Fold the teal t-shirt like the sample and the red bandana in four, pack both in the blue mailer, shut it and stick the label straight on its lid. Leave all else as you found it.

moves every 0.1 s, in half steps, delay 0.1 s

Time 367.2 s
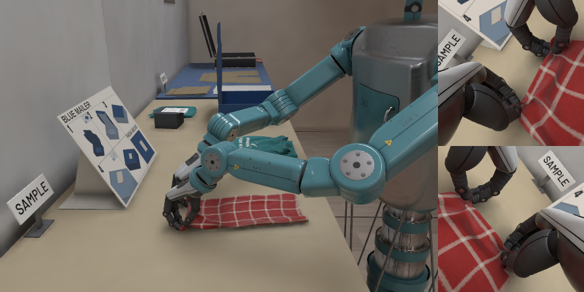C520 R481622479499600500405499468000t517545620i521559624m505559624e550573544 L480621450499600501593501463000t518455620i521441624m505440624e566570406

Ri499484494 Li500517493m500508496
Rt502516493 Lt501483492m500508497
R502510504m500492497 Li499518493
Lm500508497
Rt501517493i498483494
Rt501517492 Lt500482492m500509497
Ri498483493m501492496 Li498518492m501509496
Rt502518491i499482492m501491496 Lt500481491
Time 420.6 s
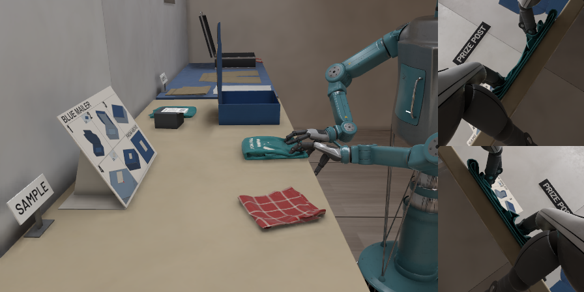C520 R577630601424566503437429468096t515488623i521606624m504607625e631569663 L576631563425566503561571464096t515512623i521393624m504393625e658592491

R513504501500500503500i501499500 L513506501500500503500i502502501
R511504499502500504500 L513506501499500504500i502503501
R511504499502500504500 L511506499m500501501
R511506499502500504500i501499500 L511506499499500504500i501505501
R513506501500500503500 L513506501
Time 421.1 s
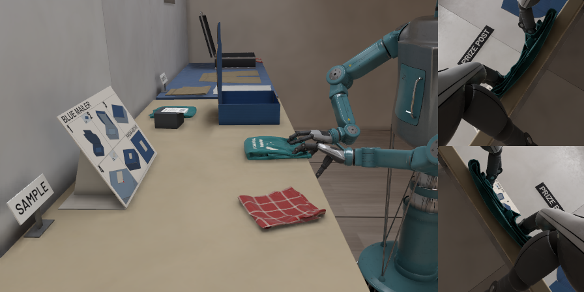C520 R579631601422562503440427468096t515488623i521606624m504607625e632571662 L578631563423563503558573464096t515512623i522391623m504393625e660593491

R513506501500500503500 L513506501500500503500i500506502
R513506501502500504500i502499500 L513506501500500503500
R513506501 L513506501499502504500i500507503
R514506499501500501500 L513506501
R514506499500500503500 L511506499499500501500
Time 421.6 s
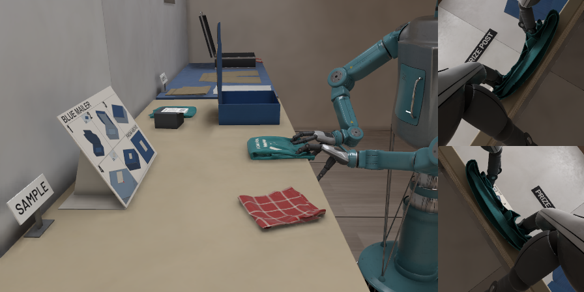C520 R582631601419559503443424468096t515488623i521606624m504607625e634573662 L581632563420560503555575464096t515512623i521392623m504393626e662594491

R511506499500500503500 L511506499500500503500i501508503m501501500
R511506499501500501500 L514508499500500503500
R513504501503500503500i501499500 L514506499500500503500i501508503
R514506499502500504500 L513508501497500503500
R514506499i501500499 L511508499497500503500i500508503m500501499
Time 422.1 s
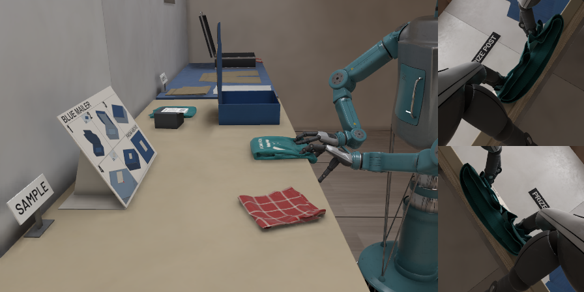C520 R585631601417556503446422468096t515488623i521605624m504607625e635575661 L584632563418557503552578465096t515512623i521393624m505394626e664594491

R513506501500500503500i501501499 L511506499499500501500
R511504499i501501499 L511506499499502501500i500509503
Ri501502499
R503504500 Lm499500501
Ri501503498 Lm499499501
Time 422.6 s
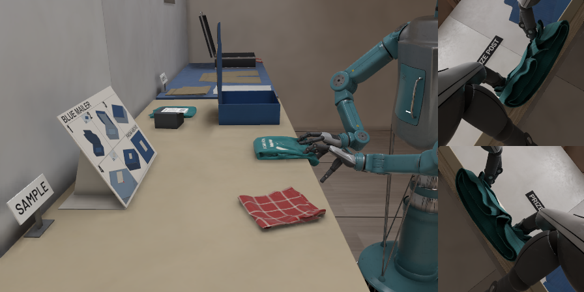C520 R588632600416554503448421468096t515488623i521606624m504607625e637577661 L586632563416554503549579464096t515512623i520395624m505394625e665594491

L503506500i502507502
hold
Ri501502498
hold
Ri501503498
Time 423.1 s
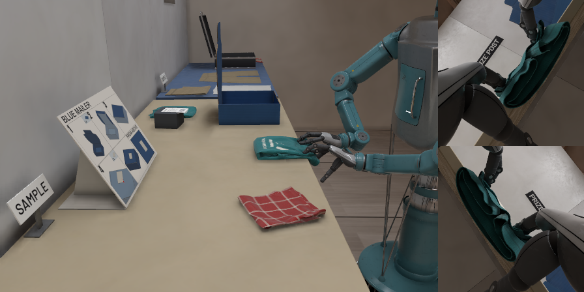C520 R588632600416554503448421468096t515488623i521607624m504607625e637577661 L586632563416554503549579464096t515512623i521396625m504393626e665594491

Li502505502
hold
hold
Li502505502
hold
hold
Rm500499500
Li501507502
hold
Ri501502498
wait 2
Ri501502498
Li501508503
hold
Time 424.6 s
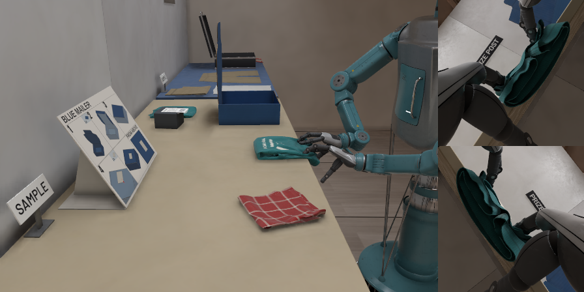C520 R588632600416554503448421468096t515488623i521608623m504606625e637577661 L586632562416554503550579464096t515512623i521393624m504393626e665594491

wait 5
Li500508503
hold
hold
Rm499499500
Li501507502
hold
hold
hold
Rm501500500 Li502505502
Ri500502498
hold
hold
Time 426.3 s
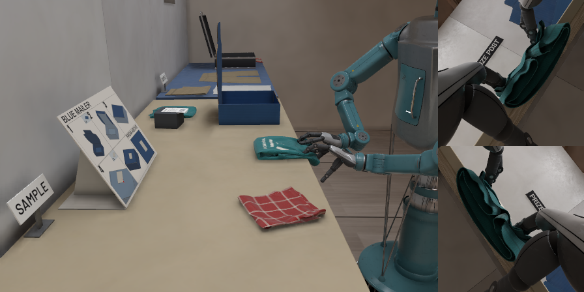C520 R588632600416554503448421468096t515488623i521608623m504606625e637577661 L586632563416554503549579464096t515512623i521395624m504393626e665594491

Li501506502
Ri501502498
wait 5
Ri501502498
hold
hold
hold
Ri502502498
hold
hold
hold
Ri501502498
hold
hold
Ri500502498
Li501506502
Li501506501
Rm499500501
hold
Li501505501
R499500499501498501500m500499500 L500508500499500499500
R496500499502498504500i501502499 L499508501499500501500i501504501
R494500497502498507500t500502501i501499500m500495500e511510499 L497506503499500504500t500499500i500503501m500501500
R494498497500500508500i501499499m501497499 L494504503499500507500t500494502i500505502m500503500
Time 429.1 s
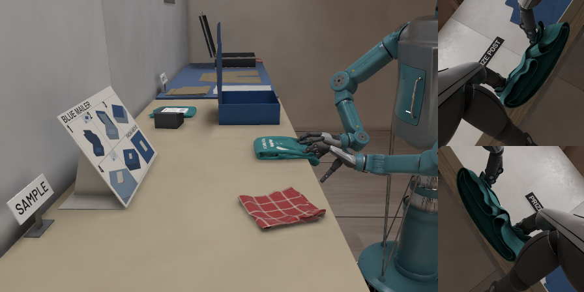C520 R587632600415552503450420467096t515488623i521607623m504606626e637577661 L586632563415552503548580464096t515512623i521396625m504393626e665595491

R493498499502500510500t500504501i500495501m501496499e513514498 L494504503499500507500t500496501i501500500m500505500
R494500497502500510500t500507502i500498501m500501500 L493504502499500507500
R494500500500500508500t500513503i500495502m500499501 L493502502500500508500t500497500i501500500m500504500
R494498497499500510500t500503500i500497500m500496500 L493498505499500510500t500497500m500504500
R493500499499500510500t500502499 L493498505499500510500t500495500m500504500
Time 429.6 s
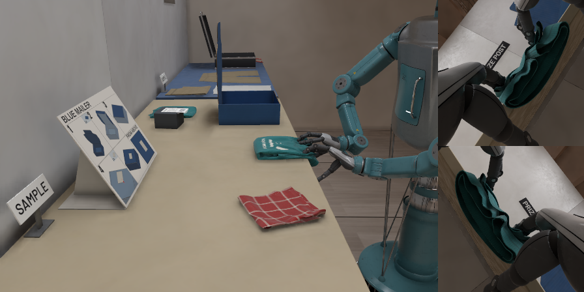C520 R586631600411545503457416467090t515498626i521601626m504603626e639580660 L585632563411545503541584464095t515506624i521395624m504398625e664595494

R494498497500500508500i500497500m500496500 L493498502500500508500m500505500
R496498499502500507500t500502499i500495500m500495500 L496498502500500506500t500495500m500505500
R497496497t500503500i500495500m500495500 L497496503500500503500m500505500
R497496497t500505500i500496500m500495500 L497496503500500503500t500495500m500505500
R497494497i500495500m500495500 L496494502m500505500
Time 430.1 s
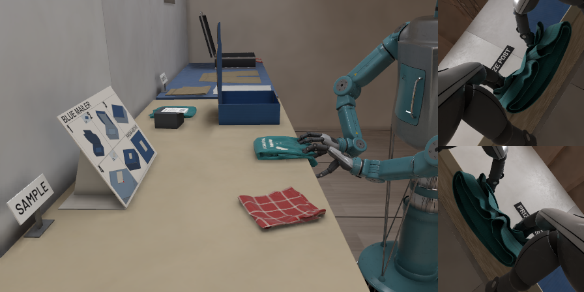C520 R585630599408539503462414466081t515500624i521596625m504595625e640581657 L583631564408540503536586464084t515500624i521396625m504405625e662596496

R499494499499500501500t500505500i500495500m500495500 Lt500495500m500505500
R497496500i500495500m500495500 L499496501m500505500
R497496497t500505500i500495500m500495500 L499494501t500495500m500505500
R497494497501500501500t500504500i500494500m500495500 L497494503499500501500m500505500
R497494497t500505500m500495500 L497496503t500496500m500505500
